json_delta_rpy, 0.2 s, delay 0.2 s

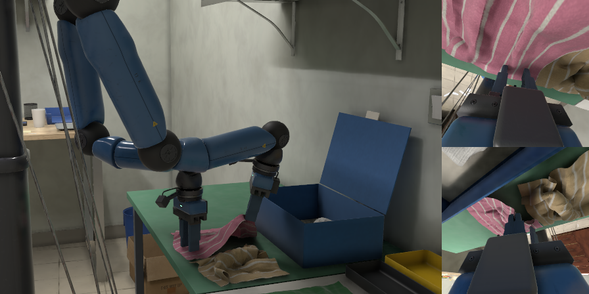R 484 -80 897, -21 15 -97, -34 -94 -7, 2. L 326 -49 825, 0 -1 -100, 24 -97 0, 33. Base. Camera -41 -1387 1334, 31 93 -18, 95 -32 0

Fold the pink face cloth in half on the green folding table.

{"right": {"grip": 0.00}, "left": {"position": {"x": -3.4, "y": -10.7, "z": -0.7}, "rotation": {"roll": 0.0, "pitch": 0.0, "yaw": -0.9}}}
